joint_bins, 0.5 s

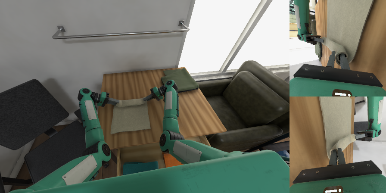R joints 32 -13 25 70 36 -109 170, 651 -95 835, -1 86 -51, -9 51 86, 5. L joints 32 -11 23 72 39 -109 172, 649 111 844, 0 -86 -51, 9 51 -86, 18. Torso joints 687. Base. Head -9 49. Camera 133 -12 1475, 65 -10 -75, -15 -99 0

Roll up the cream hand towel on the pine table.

128 128 128 128 128 128 128 0 128 127 127 126 127 131 127 41 128 128 128 128 128 128
